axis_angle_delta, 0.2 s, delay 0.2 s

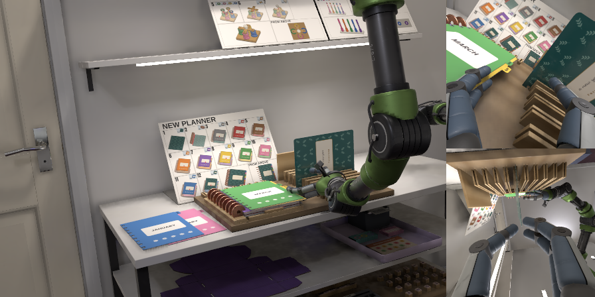R 514 -203 946, -4 98 -21, -100 -4 2, 7, tips 0 -13 145, 12 12 146, -12 11 146. L 457 165 853, 98 18 -12, 21 -89 40, 96, tips 0 57 146, 12 -56 146, -12 -56 147. Base. Camera -796 1016 1295, 89 -41 -21, -43 -90 -8

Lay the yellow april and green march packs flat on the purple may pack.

right position: 0.0 0.0 0.0; gripper: 0.7; thumb: 0.0 0.1 0.0; index: 0.0 -0.1 0.0; middle: 0.0 0.0 0.0
left position: -0.1 -0.6 -0.3; rotation: 1.00 -0.09 -0.01 1.8; gripper: 9.6; thumb: 0.0 0.0 0.0; index: 0.0 -0.2 0.0; middle: 0.0 0.2 0.1
base: 0.0 0.0 0.0
